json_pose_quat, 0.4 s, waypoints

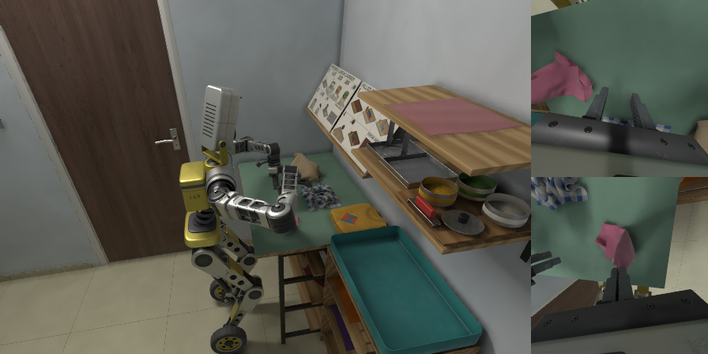R 337 -106 977, 0 31 -95, 12 -94 -31, 2. L 334 156 901, 1 -22 -98, 33 92 -20, 40. Base. Camera 93 -1208 1826, 11 84 -53, 99 -16 -5
{"right": {"position": [0.337, -0.106, 0.977], "rotation": [0.156, -0.986, -0.061, -0.008], "gripper": 0.002}, "left": {"position": [0.334, 0.156, 0.901], "rotation": [0.023, 0.166, 0.980, -0.107], "gripper": 0.040}, "base": [0.000, 0.000, 0.000]}

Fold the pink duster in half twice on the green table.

{"right": {"position": [0.337, -0.154, 0.934], "rotation": [0.193, -0.980, -0.044, -0.008], "gripper": 0.000}, "left": {"position": [0.328, 0.121, 0.895], "rotation": [0.009, 0.107, 0.991, -0.074], "gripper": 0.037}}
